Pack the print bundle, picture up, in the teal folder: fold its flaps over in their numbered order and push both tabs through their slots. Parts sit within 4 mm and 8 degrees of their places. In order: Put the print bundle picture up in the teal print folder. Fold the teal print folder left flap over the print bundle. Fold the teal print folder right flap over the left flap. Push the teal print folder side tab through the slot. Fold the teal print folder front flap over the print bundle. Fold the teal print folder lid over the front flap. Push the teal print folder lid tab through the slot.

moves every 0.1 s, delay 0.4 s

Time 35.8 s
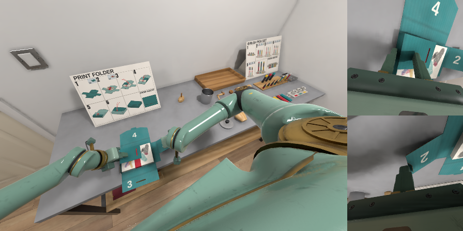C549 R498636323488587549405504470000e566573330 L440642300522589541587464532036e387574221

R485498494495500518500
R486500494494500518500
R487504495494499517500
R490515497496499513500
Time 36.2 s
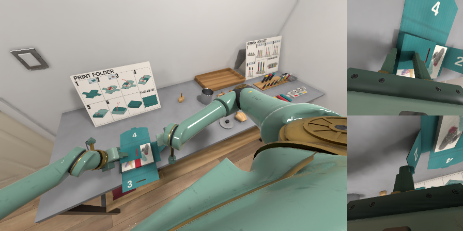C549 R491632321476586545405489470000e568573329 L440642300522588541587463532036e387574221

R492527497498499508500e503512494
R495529498e497512495
R497524499499500501500e496510496
R499515499
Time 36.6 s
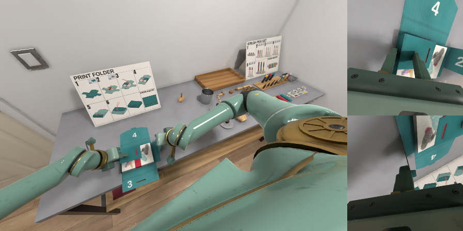C549 R485634319455581538411463472000e575576326 L440642300522588541587463532036e387574221

R500508499
R499499499
R497492499
R493489498
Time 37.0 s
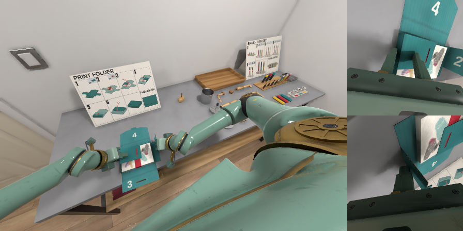C549 R484645319451579537413459472000e574580324 L440642300522588541587463532036e387574221

R490489497
R488491497
R489494497501500500540
R493497498
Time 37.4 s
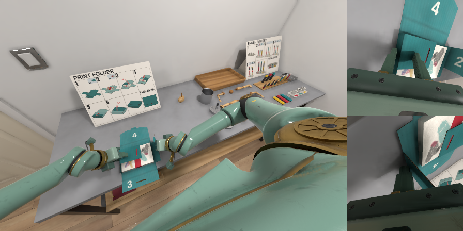C549 R483644318451579537413459472000e572580325 L440642300522589541587463532036e387574221

hold
hold
R499500500499500501495
R494500498498500505500
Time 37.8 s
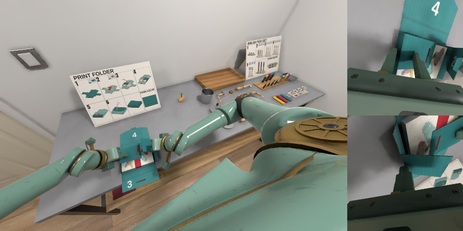C549 R478640317451579537413459472036e569581325 L440642300522588541587463532036e387574221

R489500497497500509500
R488499496496500510500e502502498 L500500499
R488498496497500510500e502502498 L500496499
R492499497498500507500 L500496500
